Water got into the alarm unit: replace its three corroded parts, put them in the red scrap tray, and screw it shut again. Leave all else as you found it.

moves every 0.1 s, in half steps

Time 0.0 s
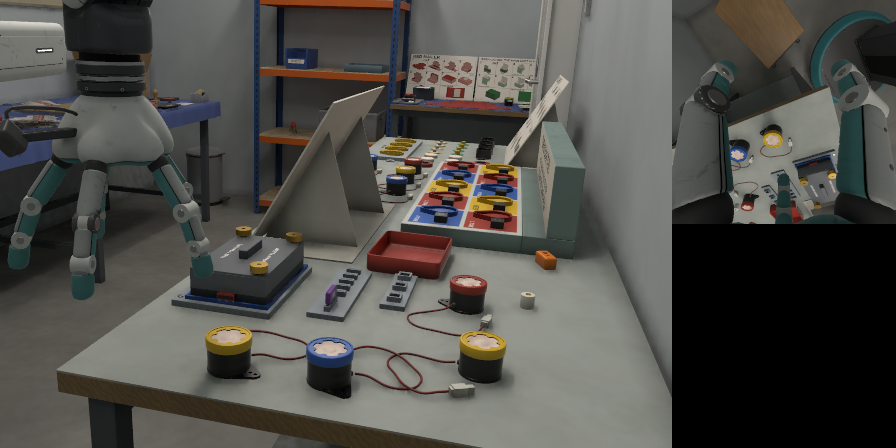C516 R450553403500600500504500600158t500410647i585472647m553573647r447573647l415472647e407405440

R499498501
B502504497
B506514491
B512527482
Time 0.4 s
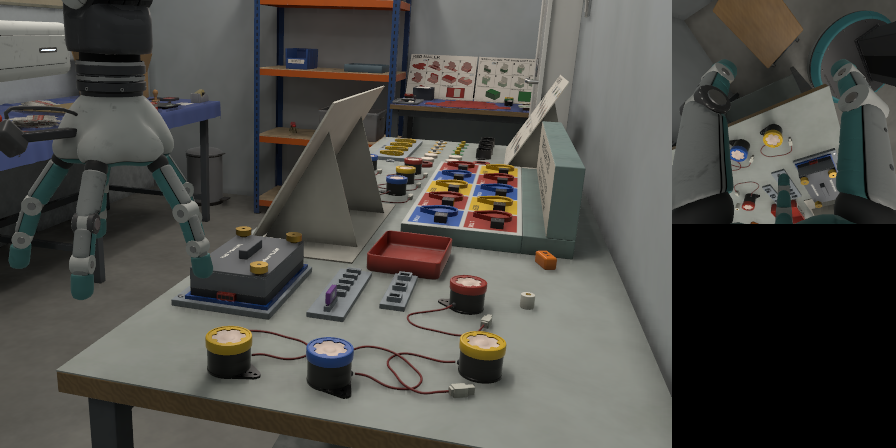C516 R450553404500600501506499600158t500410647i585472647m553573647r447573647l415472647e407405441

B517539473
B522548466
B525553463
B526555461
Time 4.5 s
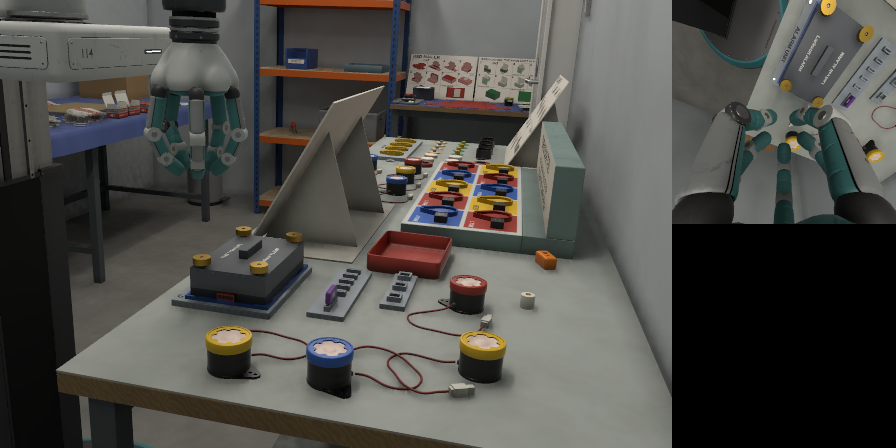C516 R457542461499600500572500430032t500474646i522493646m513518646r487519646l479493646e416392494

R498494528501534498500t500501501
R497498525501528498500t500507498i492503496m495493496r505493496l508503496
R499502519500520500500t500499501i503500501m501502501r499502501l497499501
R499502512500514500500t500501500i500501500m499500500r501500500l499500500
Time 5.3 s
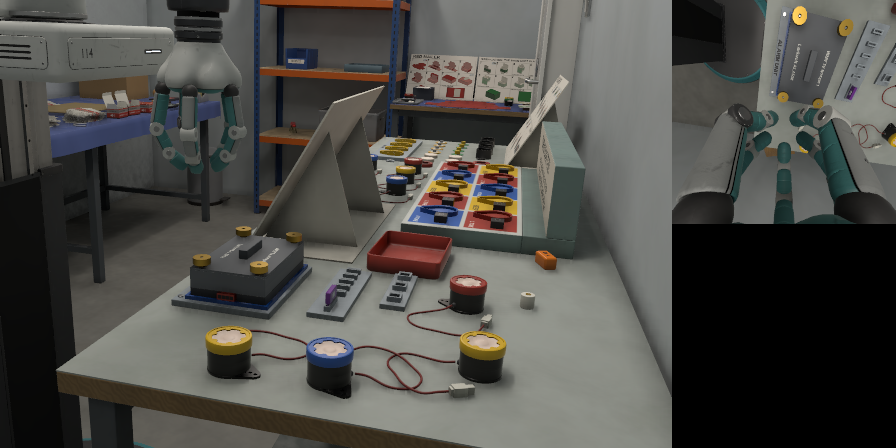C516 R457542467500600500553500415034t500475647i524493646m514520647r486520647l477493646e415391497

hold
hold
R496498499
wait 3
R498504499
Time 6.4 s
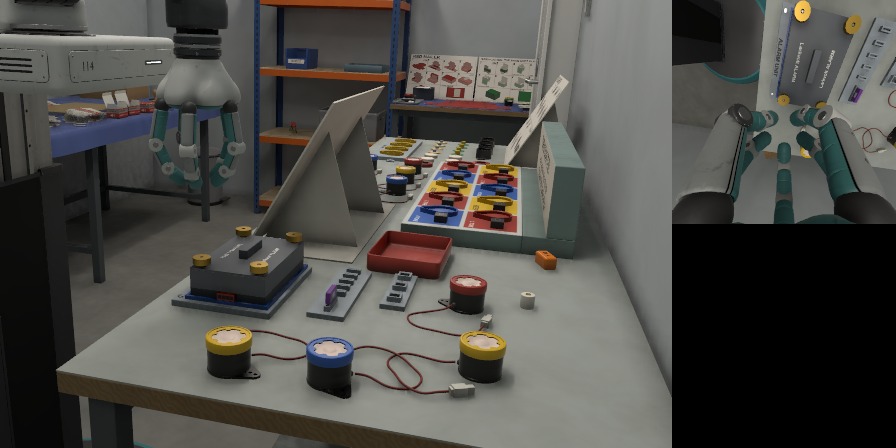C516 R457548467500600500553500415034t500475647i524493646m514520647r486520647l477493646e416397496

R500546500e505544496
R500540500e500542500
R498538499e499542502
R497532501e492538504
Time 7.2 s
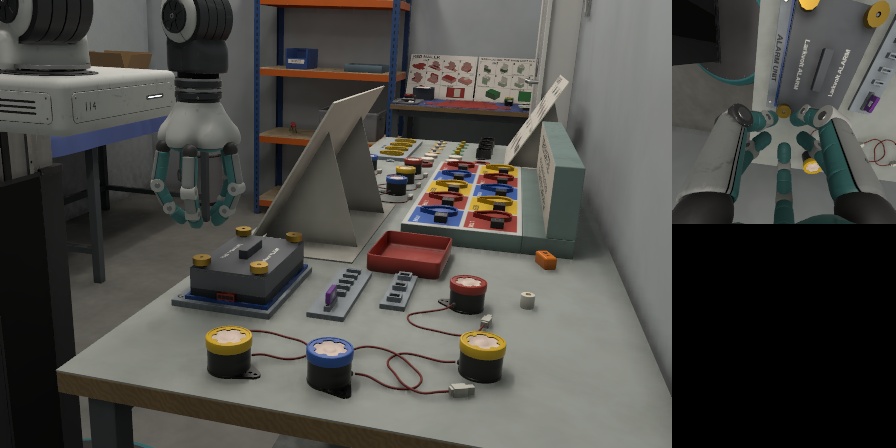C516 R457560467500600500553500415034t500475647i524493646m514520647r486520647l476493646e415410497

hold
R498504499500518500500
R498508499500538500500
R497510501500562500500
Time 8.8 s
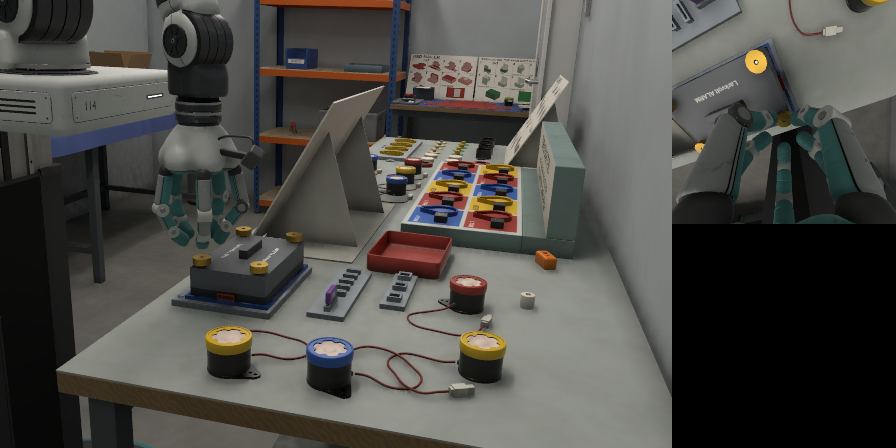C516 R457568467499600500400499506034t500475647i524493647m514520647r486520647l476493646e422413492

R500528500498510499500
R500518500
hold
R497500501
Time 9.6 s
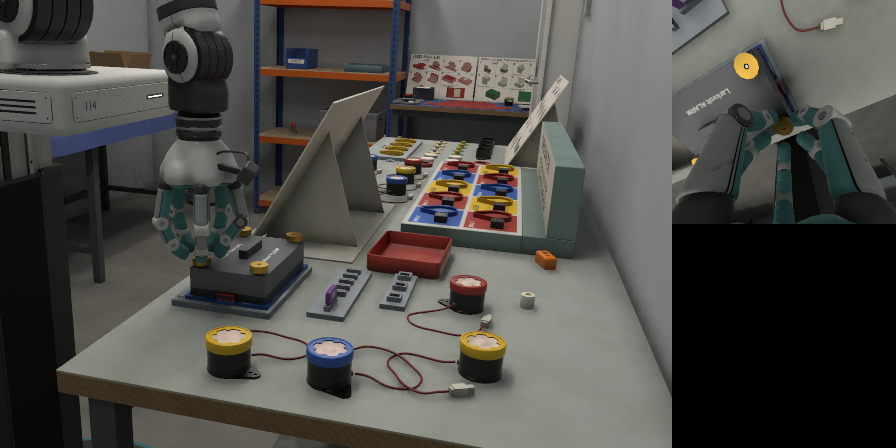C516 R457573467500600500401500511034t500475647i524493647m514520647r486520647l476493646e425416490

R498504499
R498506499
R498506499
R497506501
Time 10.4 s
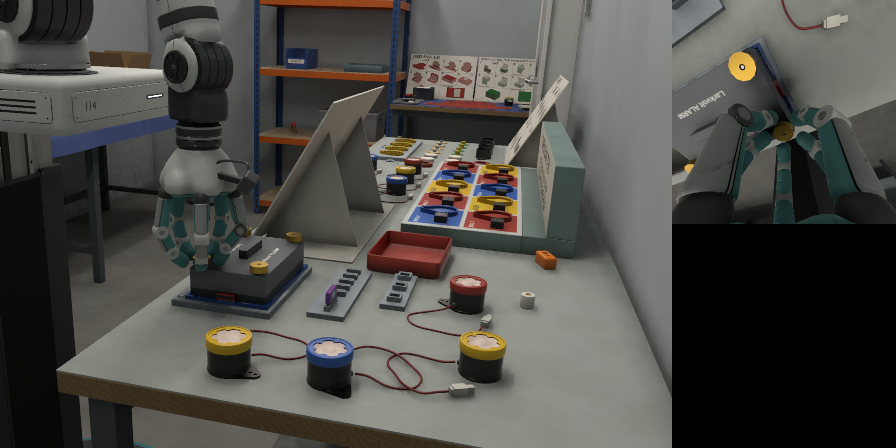C516 R456576467499600500400499510034t500475647i524493647m514520647r486520647l476493646e428417488

R500506500
R499506502
R497498501
hold
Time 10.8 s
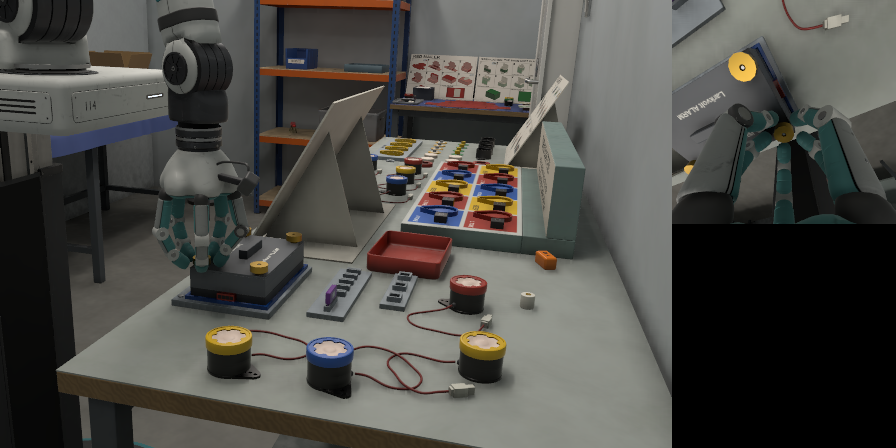C516 R457576467500600500400500510033t500475647i524493647m514520647r486520647l476493646e428418487

hold
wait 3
Rt500503500i497500500m498497500r502497500l503500500
R500498500t500505500i495501500m497496500r503496500l505501500
R500498500501496498500t500505500m497495500r503495500
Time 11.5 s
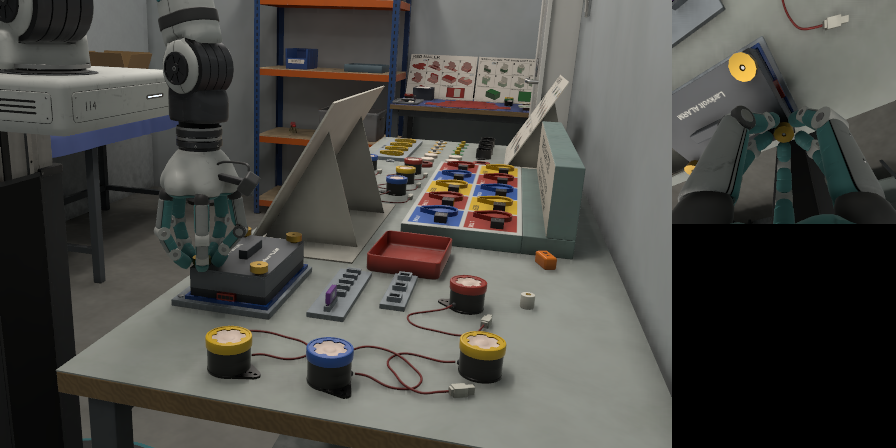C516 R457576467500600500400500510027t500479647i521493647m512517647r487518647l479493647e428418488

R500498500501486498500t500505500i495502500m497495500r503495500l505502500
R498498499500452500500t500502499i497501499m498497498r502497498l503501499
R498498499500416500500t500505497i492503496m495493495r505494495l507502496
R498500499500396500500t500507496i489503494m494490494r507491494l511504494
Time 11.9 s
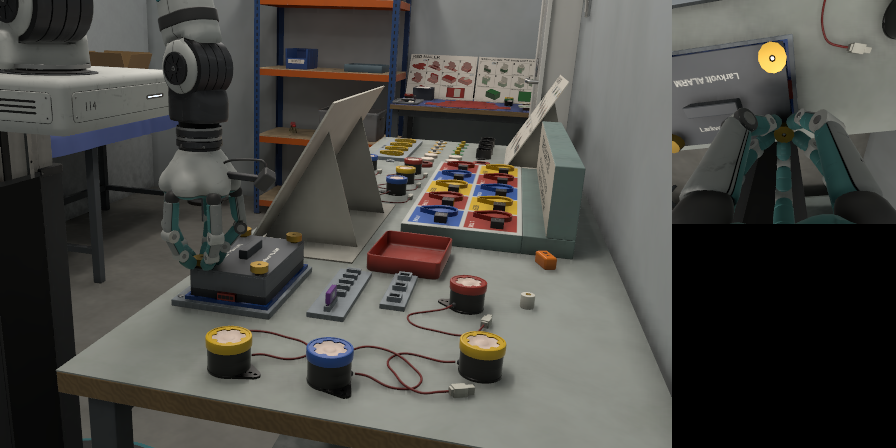C516 R457576467500600500406500467021t500482646i518494646m510515646r489514646l483494646e428418487

R498498499500392500500t500509495i488503493m493489493r508490493l512505493
R497496501500392500500t500509495i487504492m493488492r508490493l513505492
R497498501500392500500i487504493m493488493l512505493
R497498501500392500500
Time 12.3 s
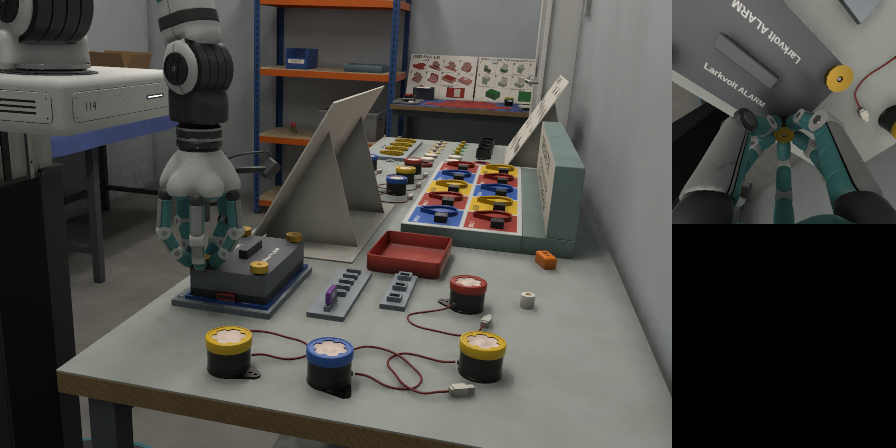C516 R457576467500600500458500409019t500482645i517494646m510515646r489514645l483494646e428418487

R498496499500392500500m494488493
R498496499500392500500
R497496501500392500500
R497496501500392500500
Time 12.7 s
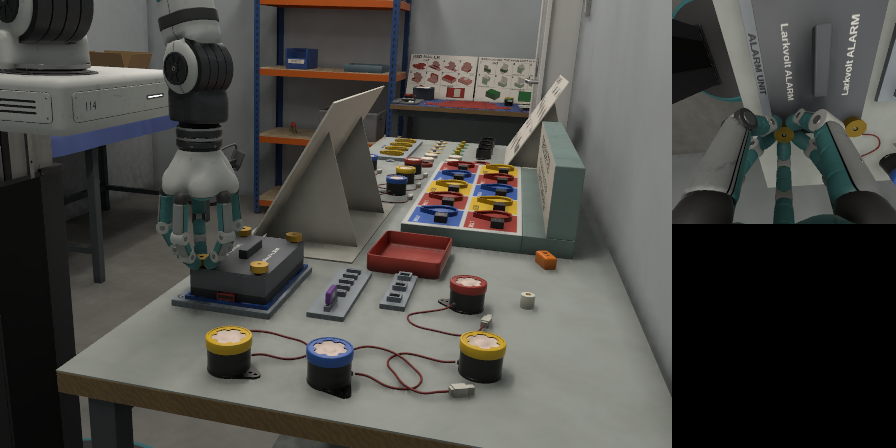C516 R457576467500600500535500406019t500482645i517494646m510515646r490514645l483494645e428418487

R499496502500392500500
R500498500500392500500
R498498499502392501500
R498496499502392501500
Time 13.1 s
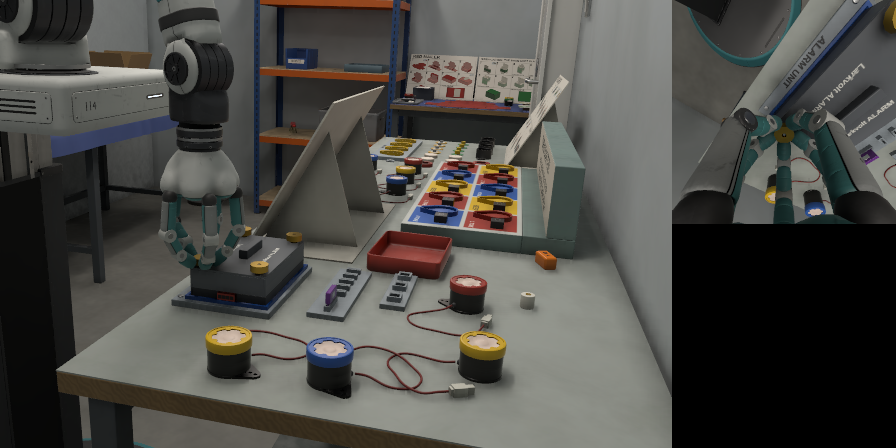C516 R457576467499600500591501459019t500482645i517494646m510515646r490514645l483494645e428418487

R497496501500392500500
R497496501500392500500
R497498501500392500500r507490494l512506493
R498498499500392500500
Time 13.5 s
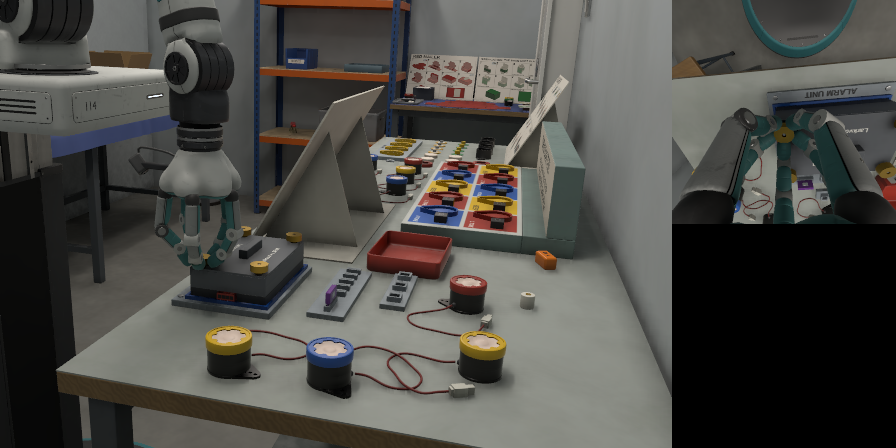C516 R457576467499600500593500536019t500482645i517494646m510515646r490514645l483494645e428418487

R497496501500392500500
R497496501500390500500
R497496501501390498500
R498496499501392498500
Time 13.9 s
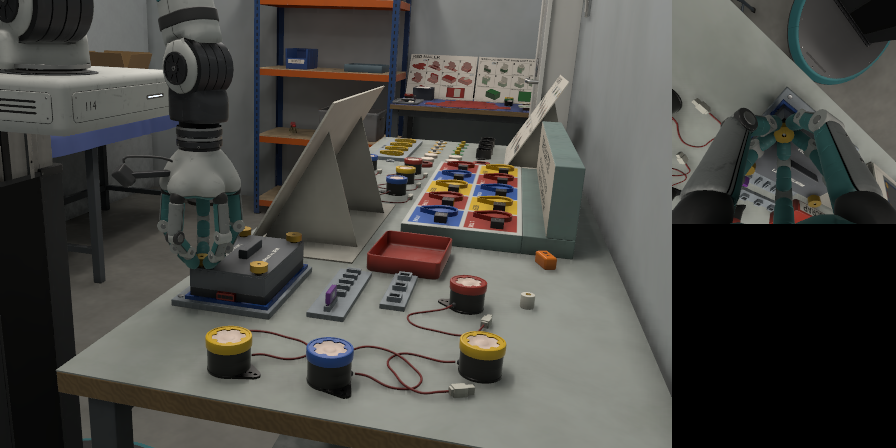C516 R457576467500600501539500592019t500482645i517494646m510515646r490514646l483495646e428418487

R498496499500392500500
R498498499500392500500
R497498501500392500500
R497496501500394500500t500508496i488504493m495489493r507491494l511505493
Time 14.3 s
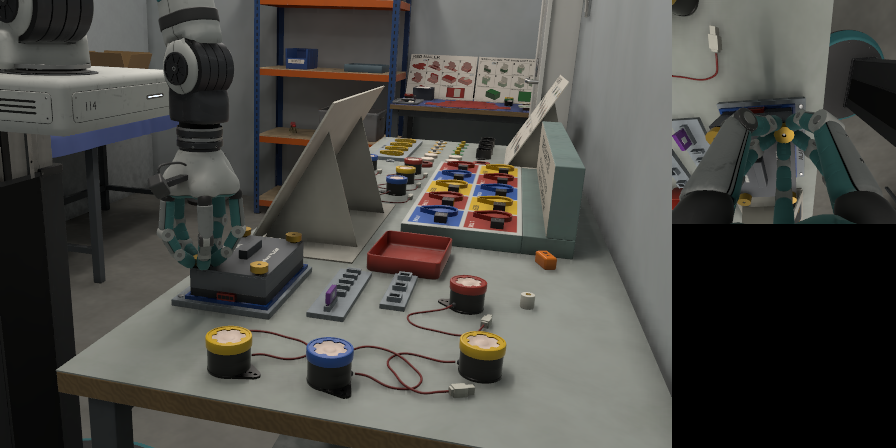C516 R457576467499600500462499592019t500482645i517494646m510515646r490514646l483495646e428418487

R497496501500422500500t500504498i495502497m498495497r503496497l505502497
R497496501500460500500t500499500i501500500m500500501r499500500l500500501
Rm500501500l499500500
Rt500499500r500501500
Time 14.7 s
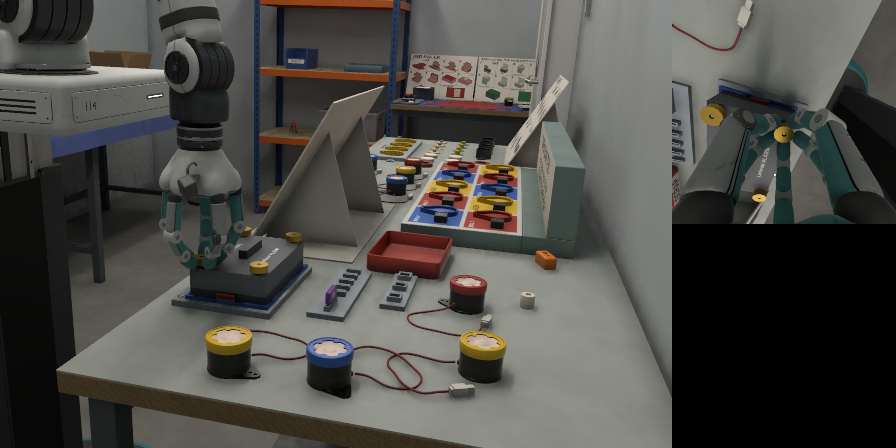C516 R457575467499600500438499579023t500480646i519494646m511516647r488515646l481494646e428418488

R498498499501500498500i500499500m501500499r500501500l499500499
Rt500498500i501499500m501501500r499502500l498500500
Ri502499500m502501500l498500500
Rt500499500m501501500l499500500
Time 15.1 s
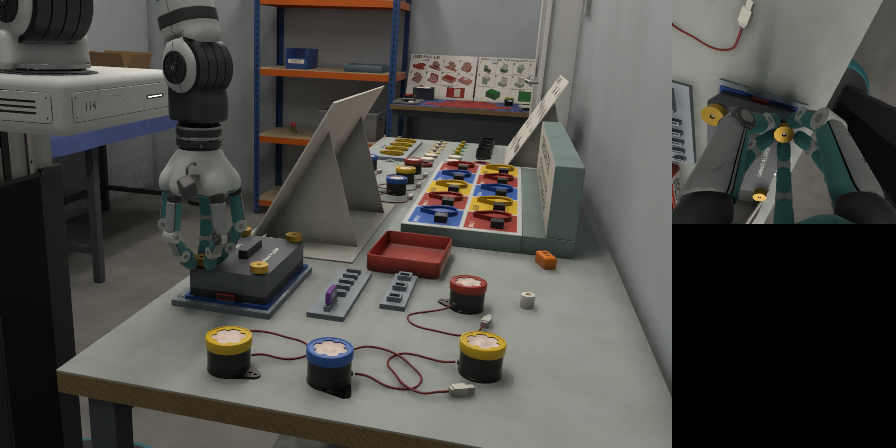C516 R457575467500600501438499579026t500479646i520493646m512517646r487517646l480494646e428417487

R499498502498528499500m501501500
R499498502498568499500t500499500i501500500m501501500r499501500l499499500
R497498501498594499500i501500500m501501500r499502500
R498500499500606500500t500498500i501500500l498499500
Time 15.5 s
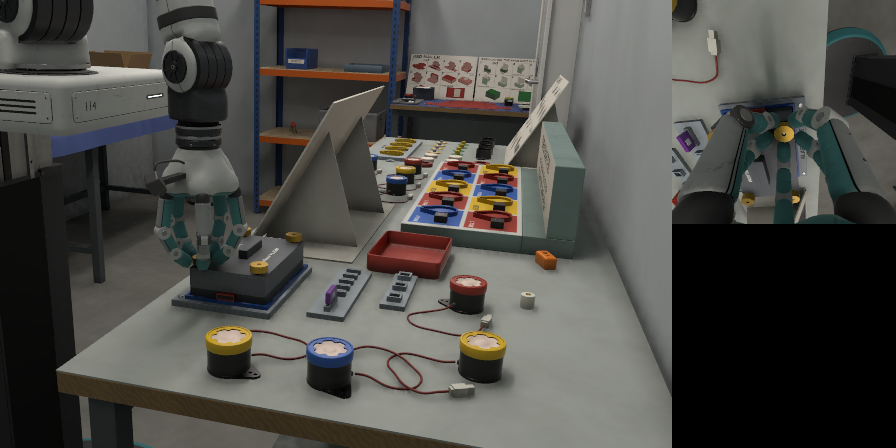C516 R457575467500600499484501599029t500478646i521493646m513518646r487518646l479493646e427417488

R498500499500608500500t500499501l499500501
R498498499500608500500
R499498502500610500500m501501500
R499498502500610500500
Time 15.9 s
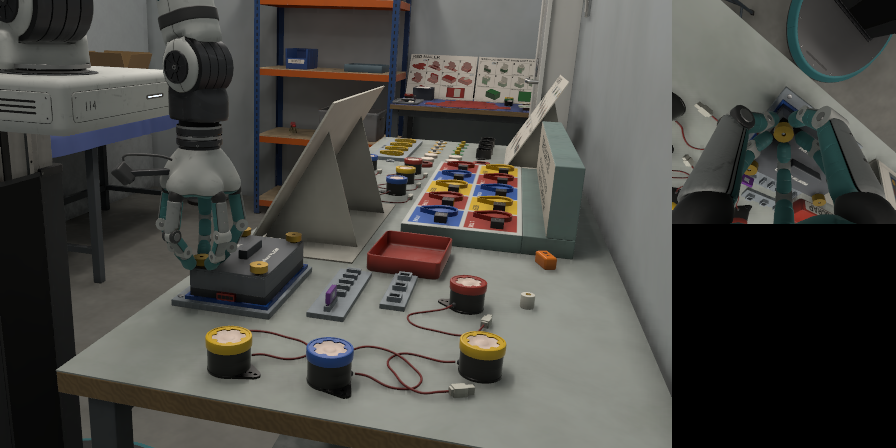C516 R457575467500600500561501580030t500477647i522493646m513519646r486519646l478493647e428417488

R498498499500608500500
R498498499499608497500
R498500499499610497500
R497500501500610500500
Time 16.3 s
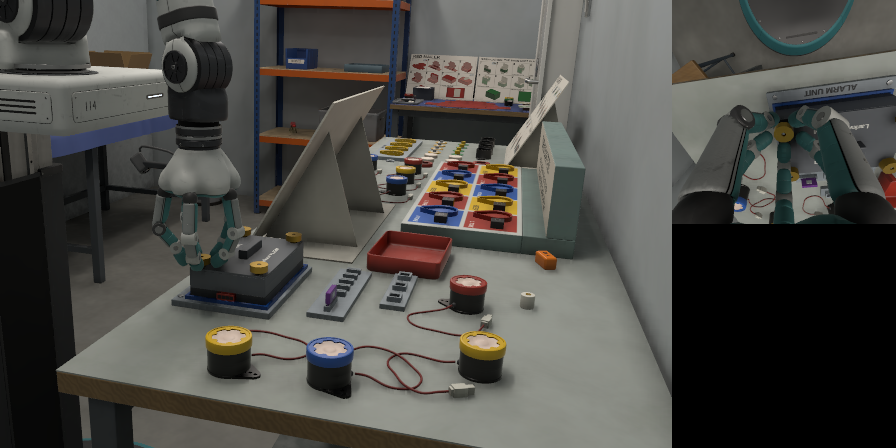C516 R457575467500600499599500512031t500477647i522493646m514519646r486519646l478493647e427417488

R497498501500610500500
R500498500501608498500
R498498499501608498500
R498500499501610498500
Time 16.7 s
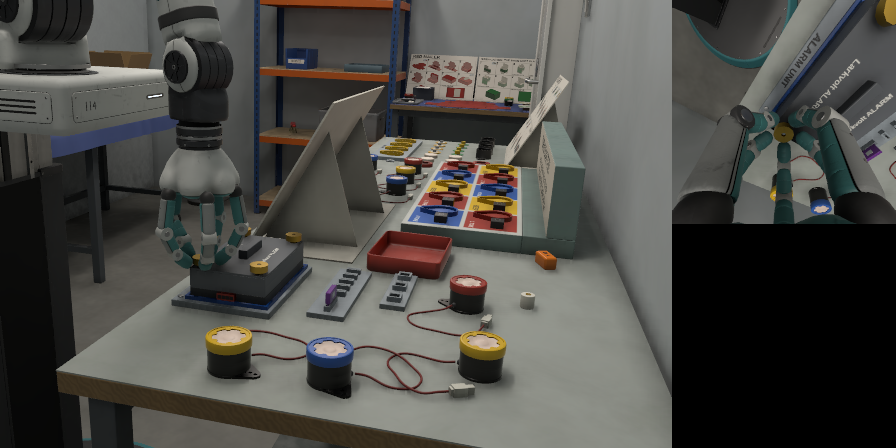C516 R457575467500600500578500437031t500477647i522493646m514519646r486519646l478493647e428417488

R497500501500610500500
R497498501500608500500
R498498499500608500500
R498498499499610497500
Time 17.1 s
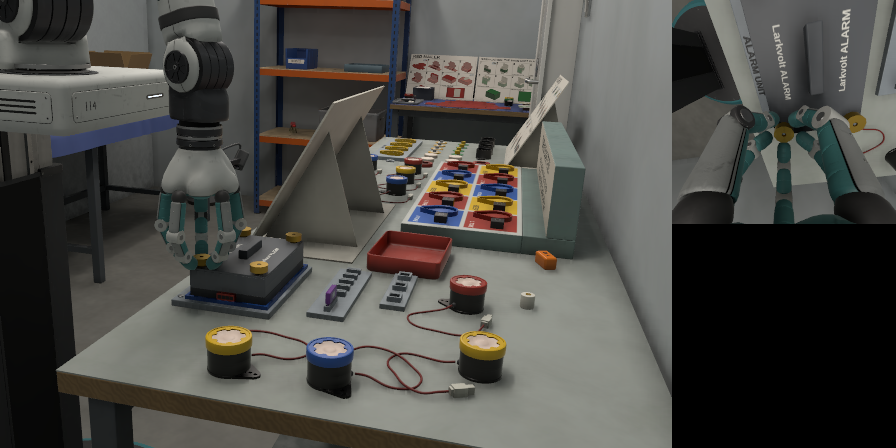C516 R457575467500600500509500400031t500477647i522493646m514519646r486519646l478493647e428417488

R499498502499610497500
R499498502500608500500
R497500501500608500500
R498500499501610498500
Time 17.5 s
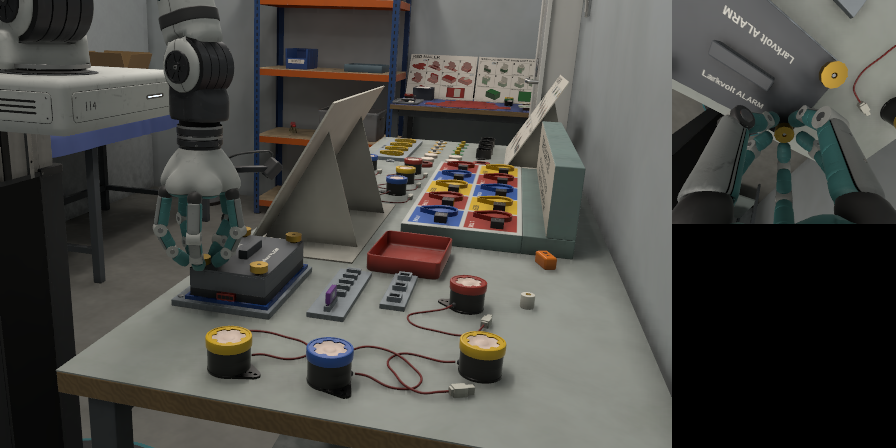C516 R457575467500600499435499424031t500477647i522493646m514519646r486519646l478493647e428417488

R498498499501610498500
R498498499500608500500t500503500i498501501m499498501r501499501l503501500
R497498501498608499500t500506500i496502501m498497501r502497501l505502500
R497500501498596499500i495502500m497496500r503496500l505502500
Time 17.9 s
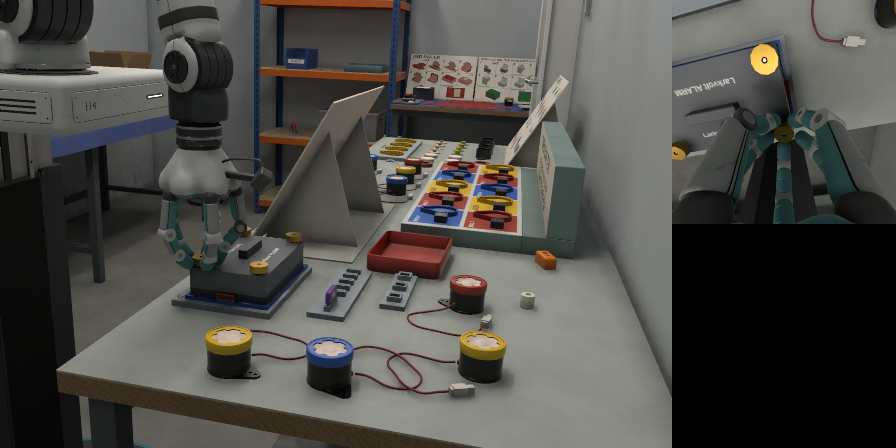C516 R457575467500600499400500494026t500481647i520494647m513518647r487517647l481494647e428417488

R497498501500552500500t500502499i497501499l502500499
R498498499500500500500t500504498i494502497m496495497r503495497l506501497
R498498499500446500500t500508495i489504494m493491494r506491494l511503494
R498498499500408500500t500511494i485505491m491488492r509488492l514505492
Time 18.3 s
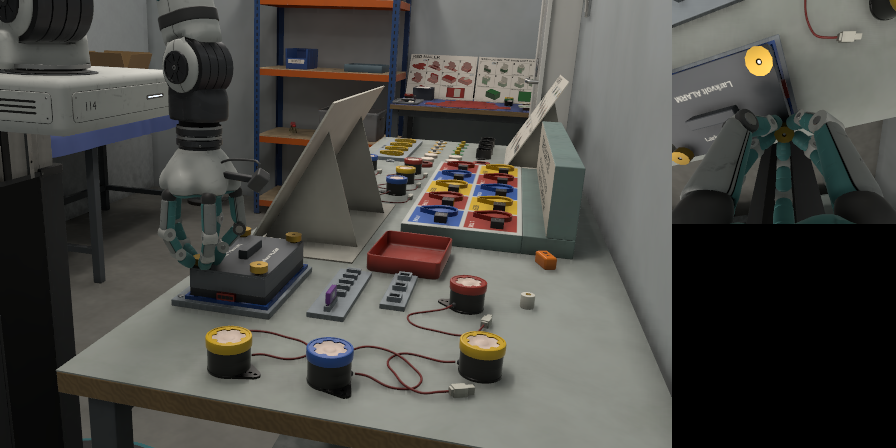C516 R457575467500600499402500482020t500482646i518495646m510515646r489514646l483494646e428417488

R497498501500394500500m493488492
R497498501500392500500r509490493
R497496501500392500500i486503493
R498496499500392500500m494489493
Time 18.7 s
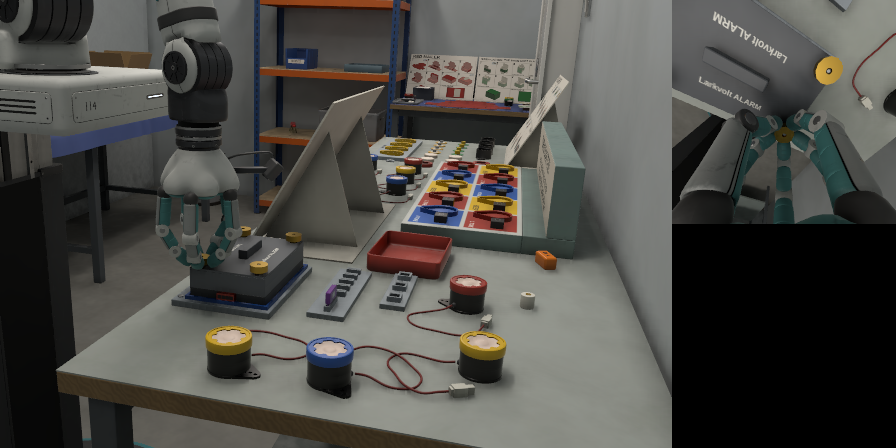C516 R457575467500600499444500417020t500483646i517495646m510515646r489515646l484494646e428417488

R498496499499392502500r508490493l512506492
R500498500499392502500
R499496502500392500500
R497496501500392500500
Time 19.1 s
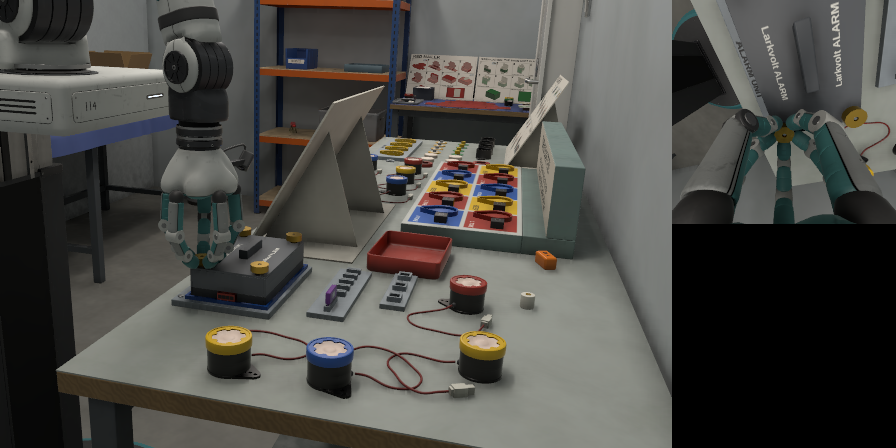C516 R457575467500600499520499402020t500483646i517495646m510515646r489515646l484495645e428417488

R498496499500392500500
R498498499501392503500
R498498499499392502500
R497498501500390500500
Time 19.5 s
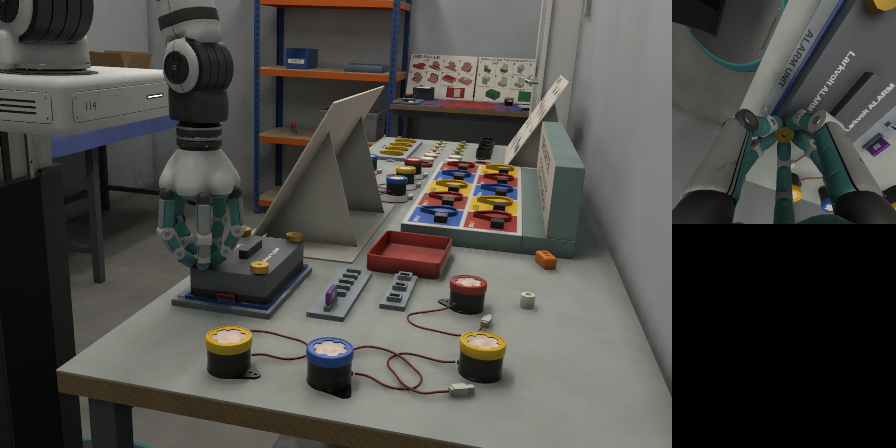C516 R457576467500600499584500445020t500483646i517495646m510515646r489515646l484495645e428417488

R499496502500392500500
R499496502499392502500i486503492m495488493l512506493
R498496499499392502500
R498498499500392500500
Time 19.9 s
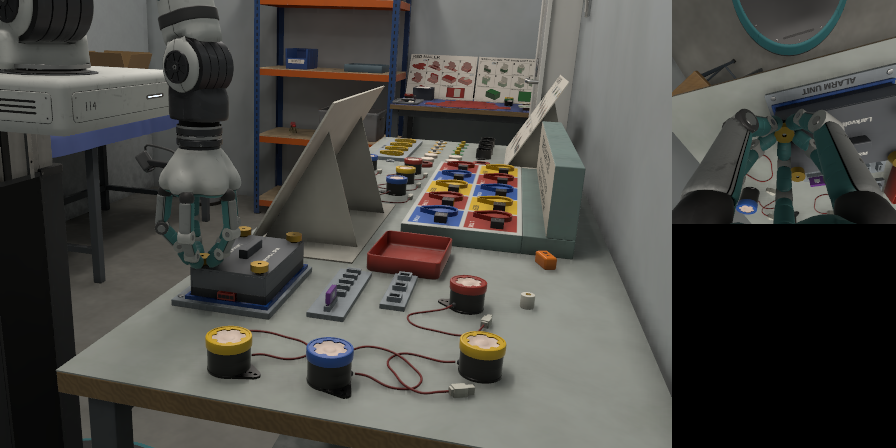C516 R457575467500600499598500522020t500483646i517494646m511514646r489515646l483495645e428417488

R497498501500392500500
R497496501500392500500
R499496502499392502500
R500496500499392502500
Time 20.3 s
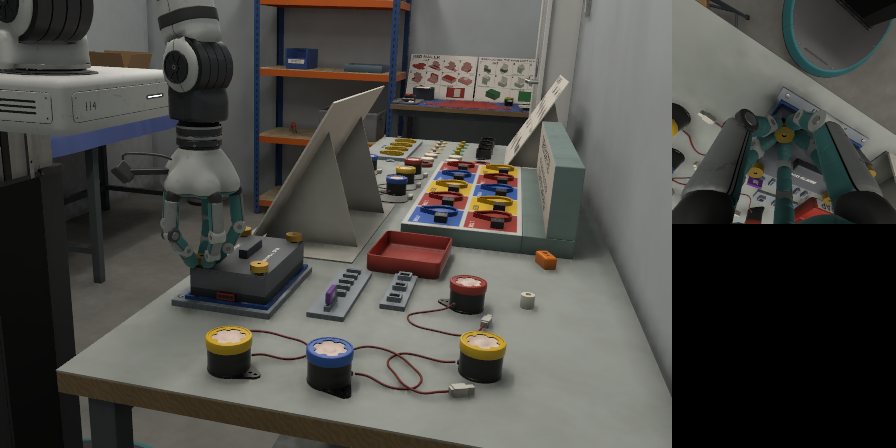C516 R457575467500600499553501585020t500483646i517494646m511514645r490515646l483495645e428417488

R498496499500390500500
R498496499500392500500
R497498501500392500500
R497498501500392500500i486505492m493489493r507489493l512504494
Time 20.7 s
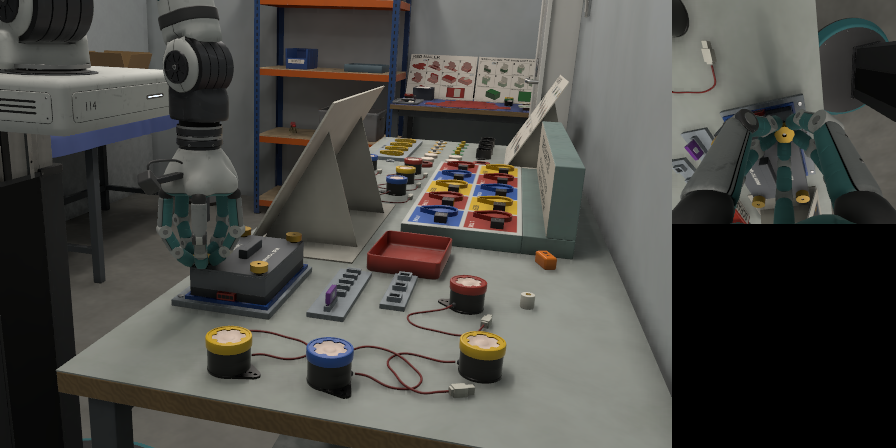C516 R457575467500600500477500597020t500483646i517494646m511514646r490515646l483495645e428417488

R497496501500396500500t500507496i489504494m494491495r506491495l510503495
R497496501500428500500t500503499i496501498m498497498r502497498l504501498
R497496501500466500500t500499500i500499500m501500500r500501500l500501500
Ri500499500m501500500l499501500
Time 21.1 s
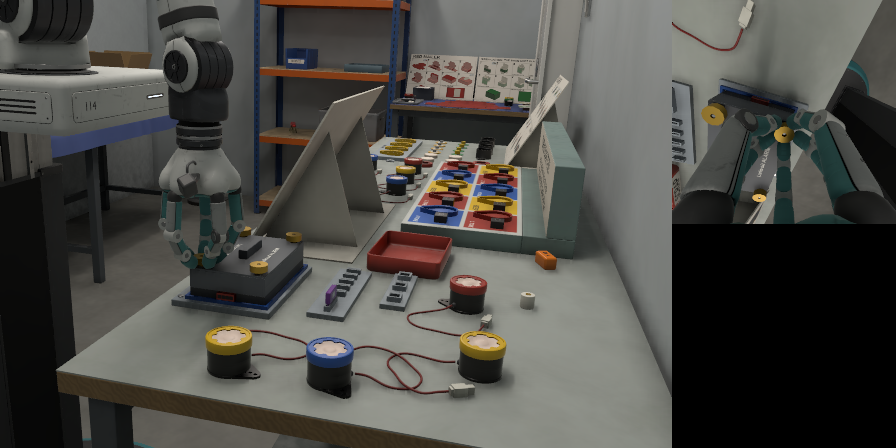C516 R457575467500600500438500578023t500481646i518494647m511516646r488516646l482494646e427417488

Ri500499500m501500500r500501500
Rt500499499i501499499l499500499
Rt500498499i502499499m502502499r499502499l498500499
Rt500498500l498500499
R498498499500510500500m501501500r499501500
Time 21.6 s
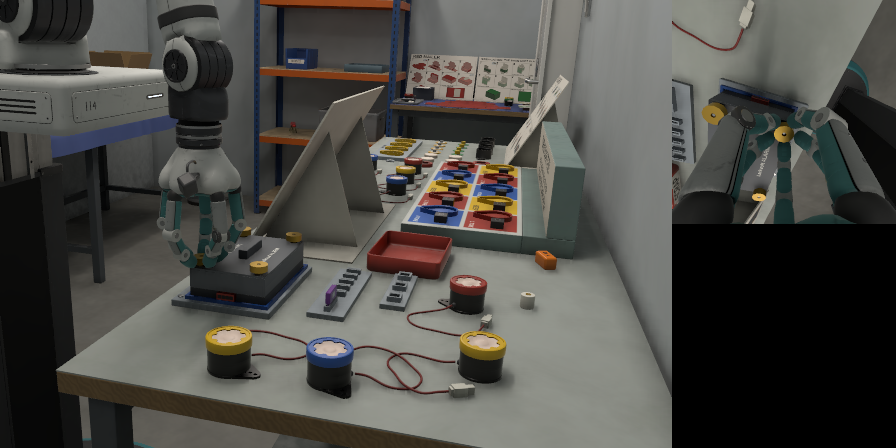C516 R457575467500600500438500578026t500479646i520493646m513517645r488517645l480494645e427417488

R498500499500548500500t500498501i502500501r499501501l498499501
R498500499500588500500m500501501
R499498502498606499500
R499498502498610499500t500499500r499501500
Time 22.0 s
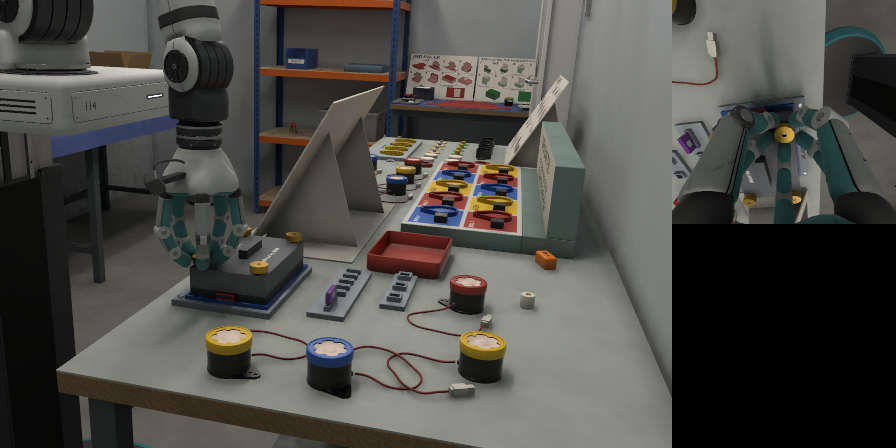C516 R457575467500600499486501599029t500478646i522493647m513518646r487518646l479493646e427417488

R497498501501610498500l499499500
R498500499501610498500
R498500499501608498500
R500500500500608500500
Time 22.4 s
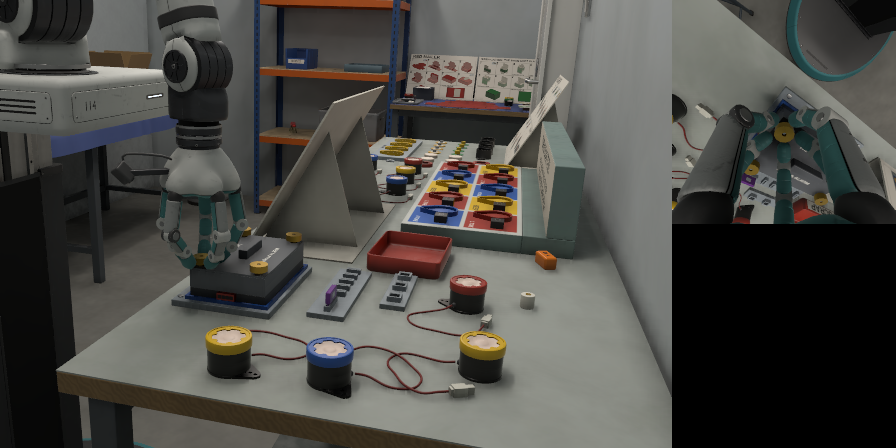C516 R457575467500600499562500579030t500477646i522493647m513518646r486519646l478493646e427417488

R498498499500610500500m501501500
R498498499500610500500
R497498501501610498500
R497500501501608498500
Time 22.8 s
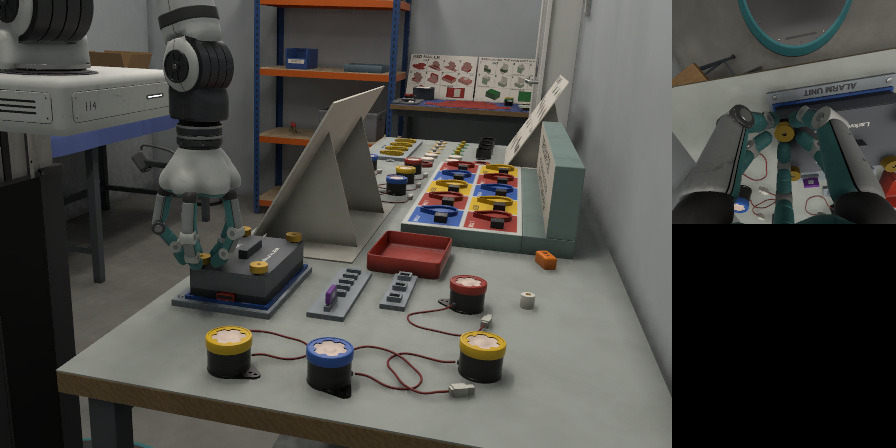C516 R457575467500600500600500510031t500477646i522493647m514519646r486519646l478492646e427417488

R497500501500608500500
R500498500500610500500
R500498500498610499500
R498498499498608499500
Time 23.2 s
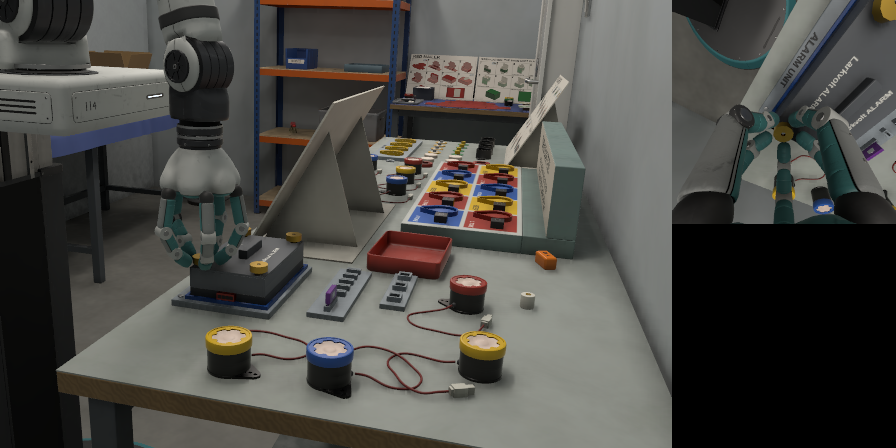C516 R457575467500600499576500435031t500477646i522493647m514519646r486519646l478492646e428417488

R497500501501608498500
R497500501501610498500
R498498499501610498500
R498498499500608500500
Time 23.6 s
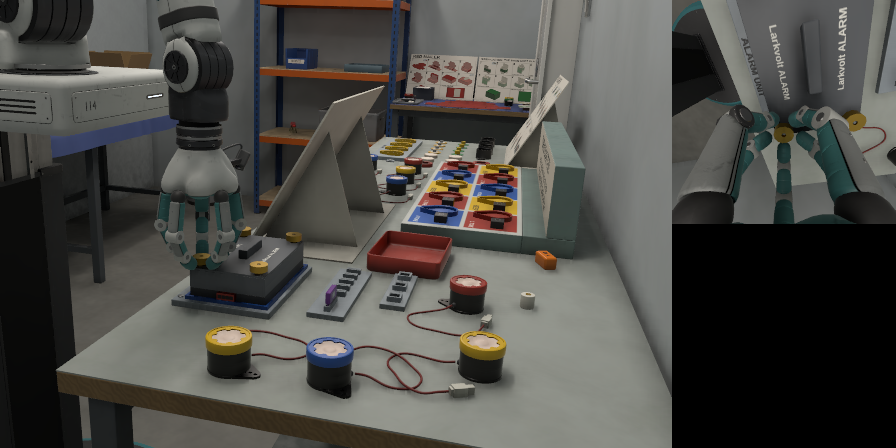C516 R457575467500600500506500400031t500477646i522493647m514519646r486519646l478492646e427417488

R498498499500610500500
R497500501498610499500
R497500501499608497500
R499498502501608498500
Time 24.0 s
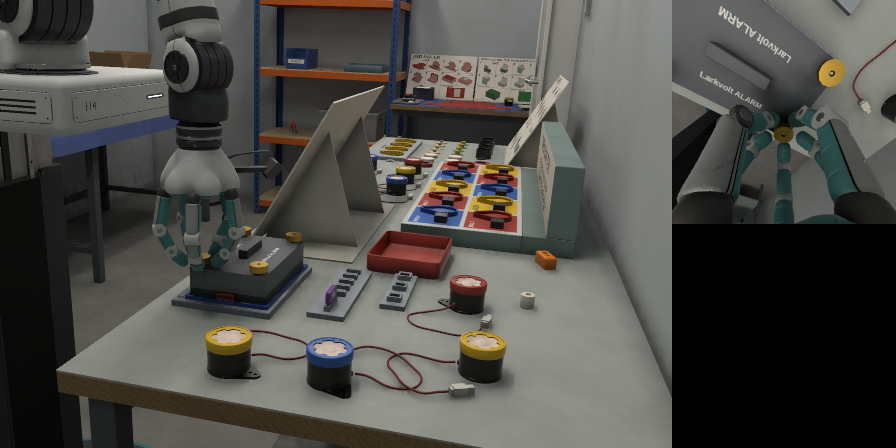C516 R457575467500600499433500426031t500477646i522493647m514519646r486519646l478492646e428417488

R498498499500610500500t500501500i499500500
R498498499500610500500t500504500i495502500m498497500r502497500l504502500
R497500501498606499500
R499500502498570499500t500504500i495502500m497497500r503497500
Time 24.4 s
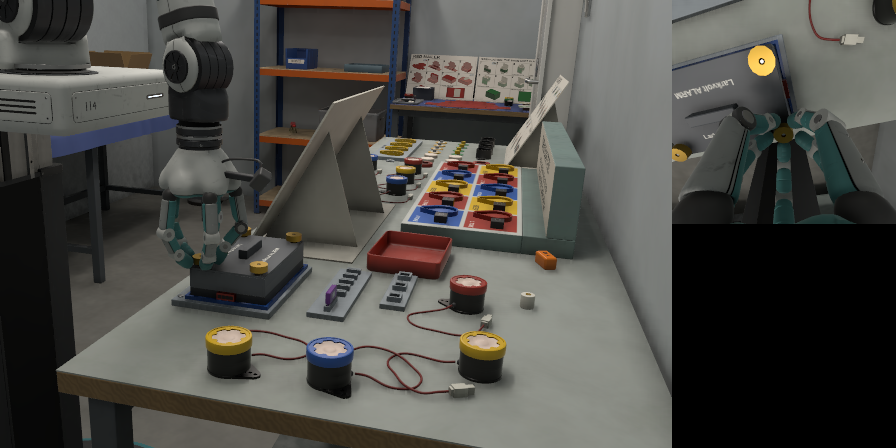C516 R457575467500600499400500496026t500480646i519494647m513517646r487517646l480494646e428417488

R499498502500522500500t500503500m497496500r503496500l504501500
R498498499500466500500t500501499i497501498m499498499r501498499l502500499
R498498499500420500500t500504497i492502495m496495496r503495496l506502496
R497498501500398500500t500507496i488503493m494492494r507492494l510504494
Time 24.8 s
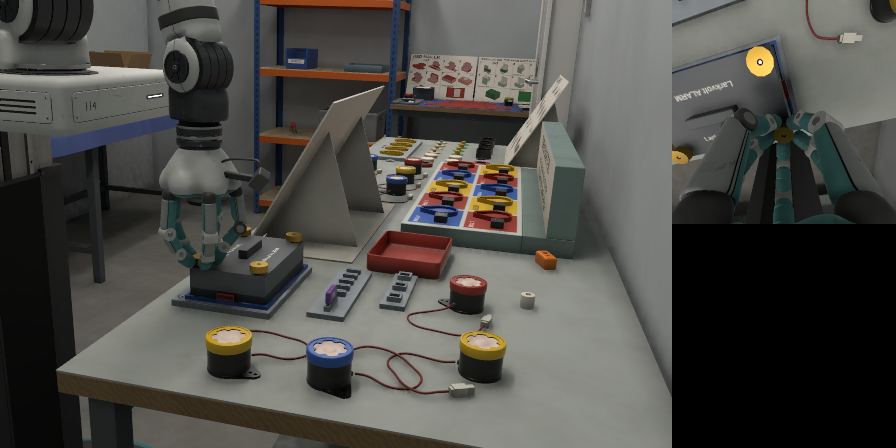C516 R457575467500600499402500480022t500481646i517495646m511515646r488515646l482494646e428417488

R497498501500392500500t500508496i487503493m494492494r508492494l511504494
R498498499500392500500t500508496i486503493m494491495r509491494l512505494
R498496499502392501500t500509496i486503492m494490494r509491493l512505493
R498496499499392502500
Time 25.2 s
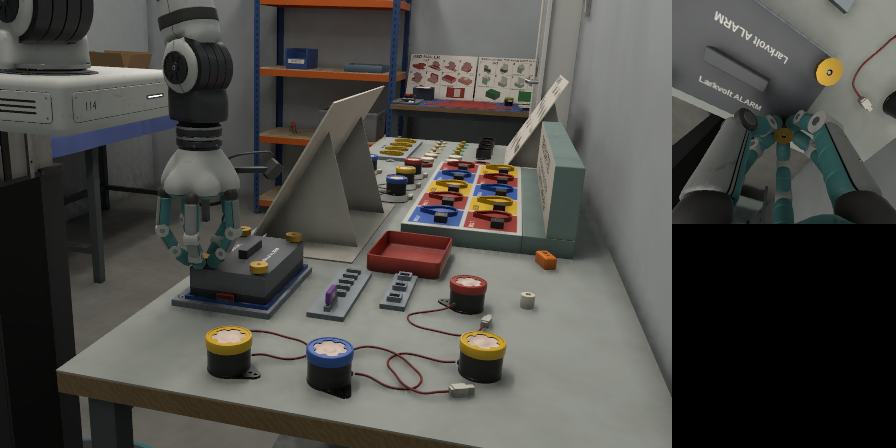C516 R457575467500600500445500416020t500483645i516495646m511514645r488515645l483494646e428417488

R498498499500392500500i486503492m493491494
R497498501500392500500
R497496501500392500500
R498496499499390502500
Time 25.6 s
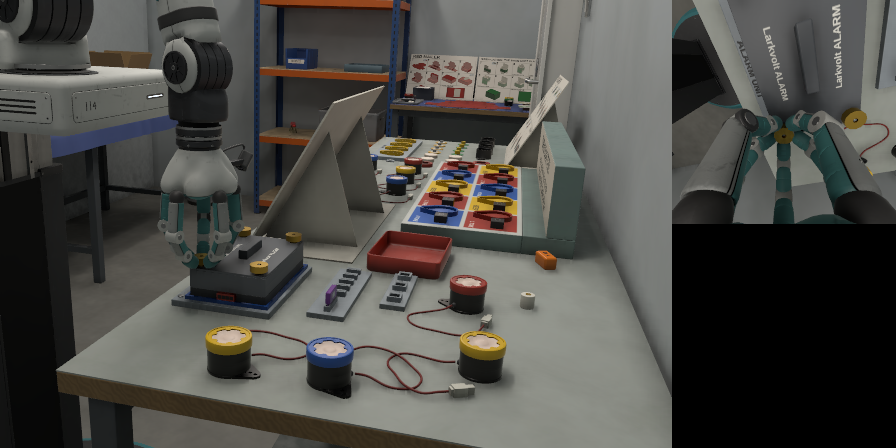C516 R457575467500600499521499402020t500483646i516495646m511515645r489515645l483495645e428417488

R498496499499390502500
R498496499500392500500
R498498499500392500500
R498498499500392500500
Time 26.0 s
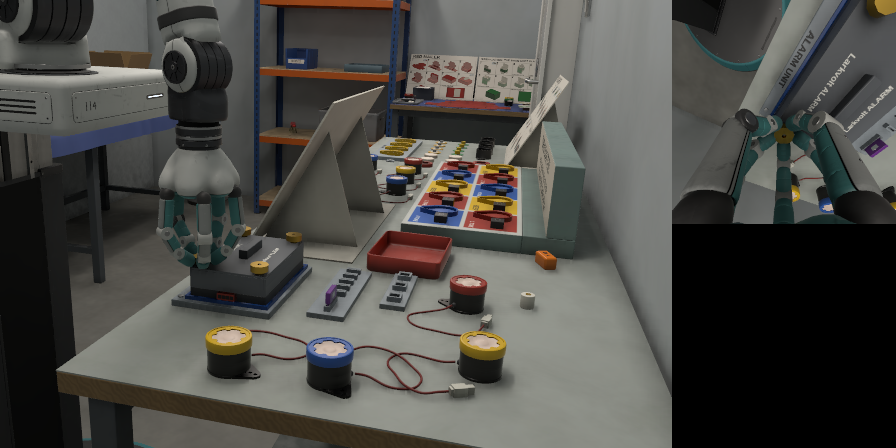C516 R457575467500600499585500447020t500483646i516495646m511514645r489515645l483495645e427417488

R498496499499392502500
R498496499499392502500
R500496500500392500500
R499498502500392500500
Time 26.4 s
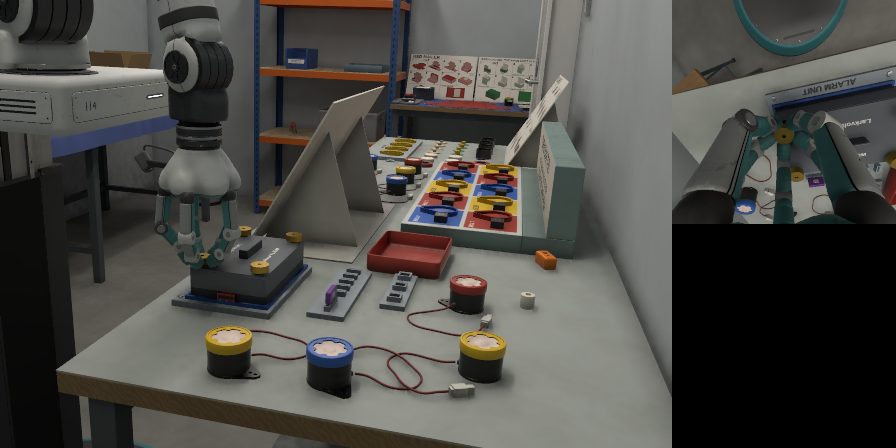C516 R457575467500600500597500523020t500483646i516495646m511514645r489515645l483495645e427417488

R497498501500392500500
R499498502500392500500
R500496500500392500500t500508495r510491493l513503493
R500496500500392500500
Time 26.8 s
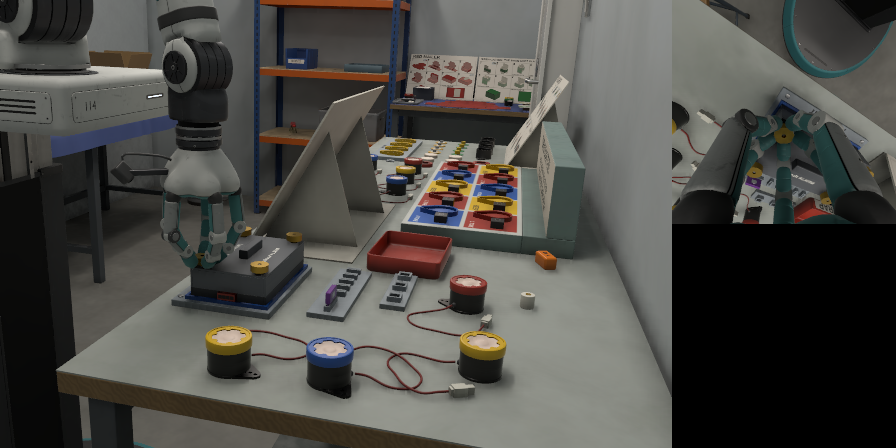C516 R457575467500600500552500586020t500483646i516495646m511514645r489515645l483495645e428417488

R499496502500392500500
R497496501500392500500
R497498501500392500500
R497498501498392499500
